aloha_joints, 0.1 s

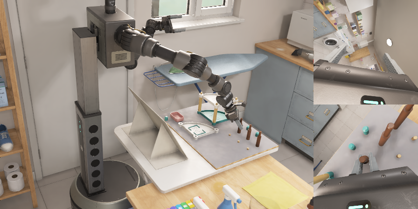R joints 78 56 -122 67 -27 -18 -41, 602 -634 955, 46 -32 -83, -58 -82 0, 18. L joints 27 -5 -25 133 -23 -54 -93, 521 -29 1398, 76 -62 20, -46 -29 84, 110. Torso joints 924. Base. Camera -622 -1909 2010, 41 77 -48, 89 -44 4
[0.474, -0.093, -0.432, 2.318, -0.394, -0.940, -1.620, 1.00, 1.364, 0.982, -2.125, 1.170, -0.475, -0.309, -0.709, 0.17, 0.924, 0.000, 0.000, 0.000]

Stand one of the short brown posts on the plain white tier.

[0.475, -0.091, -0.432, 2.321, -0.395, -0.943, -1.614, 1.00, 1.403, 1.001, -2.131, 1.213, -0.503, -0.324, -0.703, 0.00, 0.923, 0.000, 0.000, 0.000]
